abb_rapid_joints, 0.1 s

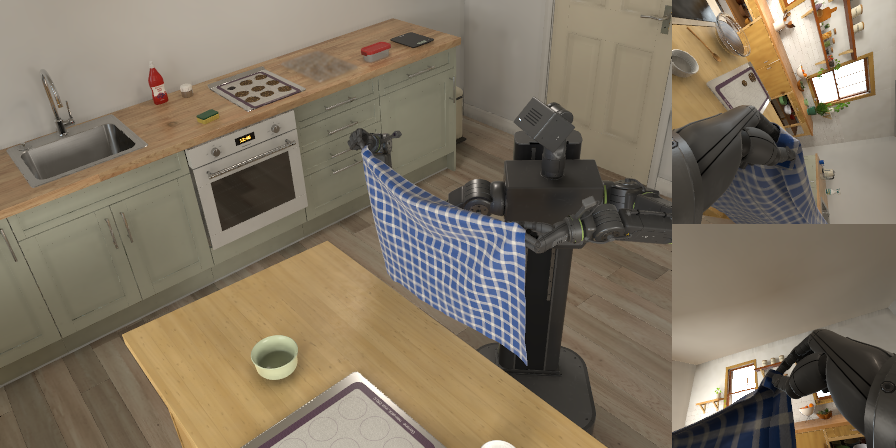R joints -12 53 123 117 96 -77 35, 109 -543 1332, 99 16 0, 9 -60 79, 0, tips 14 33 103, 14 46 104, 5 38 53, -8 36 47, -18 35 43. L joints 107 22 -77 85 131 -29 93, 501 -142 1330, -38 -91 18, -80 42 43, 0, tips 13 -35 105, 15 -44 106, 5 -38 53, -9 -36 47, -18 -35 43. Torso joints 673. Camera 1780 -265 2217, -81 -19 -56, -16 98 -10
T_ROB_R: MoveAbsJ [-12.2,53.5,123.4,117.3,96.1,-77.0,34.9], vmax, fine, tool0;
T_ROB_R: g_MoveTo 0.0;
T_ROB_R: Set_thumb [13.5,33.2,102.9];
T_ROB_R: Set_index [13.9,45.6,103.8];
T_ROB_R: Set_middle [5.5,37.7,52.8];
T_ROB_R: Set_ring [-8.4,36.3,46.9];
T_ROB_R: Set_little [-18.5,34.8,42.6];
T_ROB_L: MoveAbsJ [106.9,22.2,-77.4,85.0,130.8,-28.8,92.5], vmax, fine, tool0;
T_ROB_L: g_MoveTo 0.0;
T_ROB_L: Set_thumb [12.6,-35.4,105.2];
T_ROB_L: Set_index [14.6,-44.2,105.9];
T_ROB_L: Set_middle [5.2,-37.9,52.6];
T_ROB_L: Set_ring [-8.5,-36.3,47.0];
T_ROB_L: Set_little [-18.3,-34.7,42.7];
Set_torso [672.5];

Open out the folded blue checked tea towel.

T_ROB_R: MoveAbsJ [-15.5,56.2,121.7,115.1,92.9,-72.6,26.6], vmax, fine, tool0;
T_ROB_R: Set_thumb [14.3,41.7,99.8];
T_ROB_R: Set_index [14.9,37.6,100.5];
T_ROB_R: Set_middle [5.4,37.7,52.8];
T_ROB_R: Set_ring [-8.4,36.4,46.6];
T_ROB_R: Set_little [-18.2,34.8,43.0];
T_ROB_L: MoveAbsJ [110.3,20.3,-79.7,82.1,130.2,-28.1,96.9], vmax, fine, tool0;
T_ROB_L: g_MoveTo 0.3;
T_ROB_L: Set_thumb [14.5,-54.0,97.6];
T_ROB_L: Set_index [16.9,-26.3,97.8];
T_ROB_L: Set_middle [5.2,-37.9,52.5];
T_ROB_L: Set_ring [-8.6,-36.5,46.9];
T_ROB_L: Set_little [-17.9,-34.7,42.6];
